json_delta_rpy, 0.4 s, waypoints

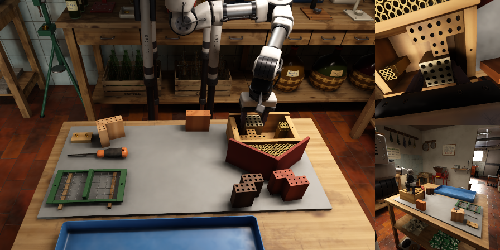R 602 233 94, -1 0 -100, 0 -100 0, 58. Base. Camera 1328 -45 754, -74 5 -67, 5 100 2

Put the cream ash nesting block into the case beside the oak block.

{"arm": {"position": {"x": 0.0, "y": -0.1, "z": -9.1}, "rotation": {"roll": 0.0, "pitch": -0.1, "yaw": 0.0}, "grip": 0.67}}
